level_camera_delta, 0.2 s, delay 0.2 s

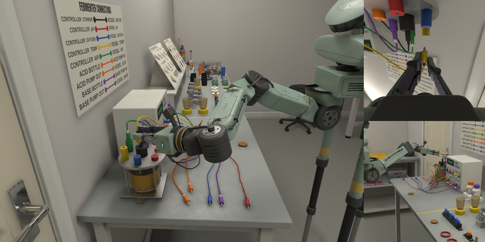R -131 298 643, -80 16 58, -58 0 -81, 13. Base. Camera 528, -1 37 93, 100 4 0

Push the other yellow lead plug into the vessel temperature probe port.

R445513533501498502487 B500500500
